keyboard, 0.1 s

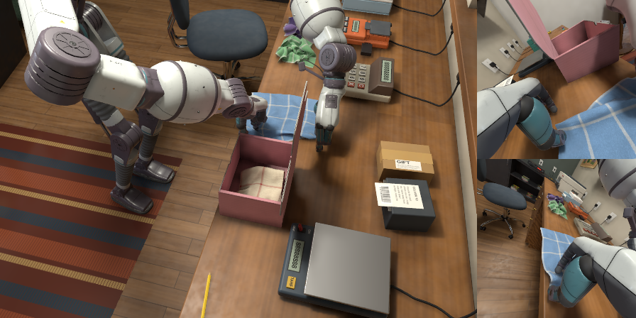R 42 973 982, 1 100 1, 62 -1 78, 17, tips 22 32 152, 23 84 153, 9 53 90. L 250 972 941, -3 100 1, 7 -1 100, 28, tips 21 -24 153, 22 -91 155, 9 -54 93. Base. Camera 1743, 0 75 66, 100 0 0

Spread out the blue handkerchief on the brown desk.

R> z21 thumb 0 -3 0
